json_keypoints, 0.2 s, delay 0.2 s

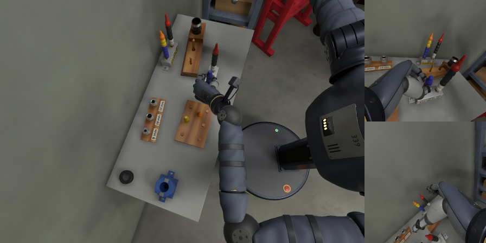R 386 -415 343, 81 37 -46, 37 -92 -10, 96, tips 15 -12 123, 21 106 124, 4 106 125, -13 107 122, -28 104 102. L 429 -267 104, -26 -76 -59, -94 35 -3, 4, tips 17 -32 124, 17 -58 126, 7 -45 63, -10 -43 56, -22 -41 51. Camera 491 89 763, 7 -27 -96, -100 4 -8
{"right": {"points": [289.1, -459.2, 398.1, 364.7, -361.0, 349.2, 407.4, -468.2, 337.4], "thumb": [14.9, -12.0, 123.1], "index": [21.1, 105.6, 124.2], "middle": [3.9, 106.3, 125.3], "ring": [-12.5, 106.7, 121.6], "little": [-28.1, 104.3, 102.2]}, "left": {"points": [460.7, -176.0, 175.3, 417.9, -262.9, 103.6, 440.8, -271.5, 104.4], "thumb": [16.7, -32.3, 124.1], "index": [16.5, -58.3, 125.6], "middle": [6.6, -45.3, 62.7], "ring": [-9.8, -42.8, 55.9], "little": [-21.9, -41.5, 51.0]}}

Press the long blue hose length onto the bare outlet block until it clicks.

{"right": {"points": [289.8, -459.8, 397.5, 365.4, -361.6, 348.4, 408.1, -468.8, 336.7]}, "left": {"points": [459.7, -175.0, 151.5, 419.0, -262.1, 79.0, 437.7, -269.1, 79.5], "thumb": [19.0, -62.9, 111.2], "index": [21.5, -28.6, 110.7], "middle": [6.5, -45.4, 62.8], "ring": [-10.4, -43.5, 55.9], "little": [-21.2, -40.6, 51.9]}}
